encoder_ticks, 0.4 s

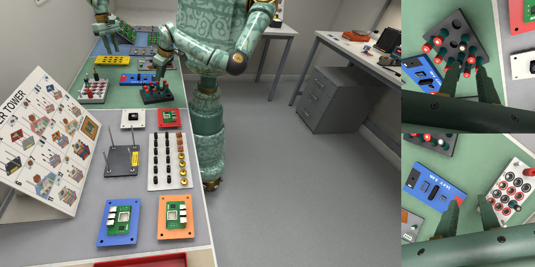R joints 69 70 -71 112 -121 99 -76, 402 -314 1068, 0 20 -98, 100 -7 -1, 32. L joints 55 8 -71 100 94 -112 37, 364 -68 1001, -1 -25 -97, 99 16 -5, 28. Torso joints 441. Base. Camera 1097 549 1488, -67 -34 -65, -52 85 9
2836,2839,1245,3327,675,3178,1188,32,2679,2139,1243,3182,3112,773,2467,28,441,0,0,2048

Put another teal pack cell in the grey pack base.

2902,2862,1197,3405,551,3312,1193,32,2716,1986,1158,2954,3115,692,2498,28,440,0,0,2048
